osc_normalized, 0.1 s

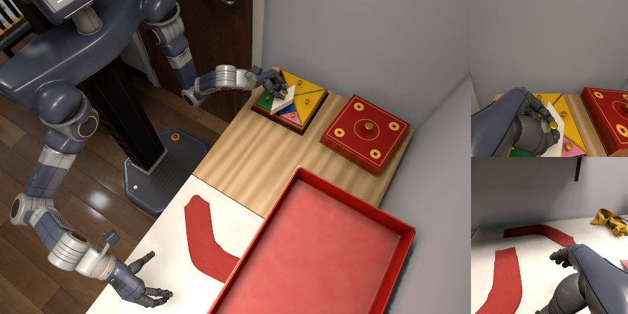R 500 -421 930, 28 50 -82, 87 -50 0, 96, tips 15 -12 123, 21 106 124, 4 106 125, -13 107 122, -28 104 102. L 500 292 910, 74 6 -67, 9 -100 0, 2, tips 16 -34 124, 16 -59 126, 7 -44 68, -10 -42 60, -22 -40 54. Base. Camera 744 -362 1806, -26 35 -90, 85 53 -4

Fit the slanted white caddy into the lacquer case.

[0.000, 0.000, 0.000, 0.000, 0.000, 0.000, -1.00, 0.000, 0.000, 0.000, 0.000, 0.000, 0.000, 0.000, 0.000, 0.000, 0.000, 0.000, 0.000, 0.000, 0.000, 0.000, -0.072, 0.096, 0.000, -0.001, -0.002, 0.108, 1.00, 0.000, 0.000, 0.000, 0.000, 0.000, 0.000, 0.000, 0.000, 0.000, 0.000, 0.000, 0.000, 0.000, 0.000, 0.000, 0.000, 0.000, 0.000]
